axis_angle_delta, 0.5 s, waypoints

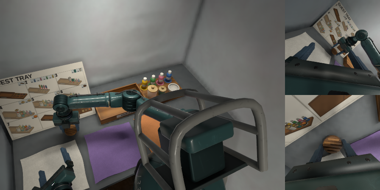R 586 -61 39, 1 0 -100, -75 -66 0, 59. L 460 121 160, 87 -43 -23, -25 -81 53, 110. Base. Camera 64 221 903, 30 -60 -74, -85 -52 8

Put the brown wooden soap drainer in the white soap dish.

right position: -3.2 -4.3 6.4; rotation: 0.05 0.01 1.00 2.7; gripper: 5.6
left position: 0.0 0.0 0.0
base: 0.0 0.0 0.0
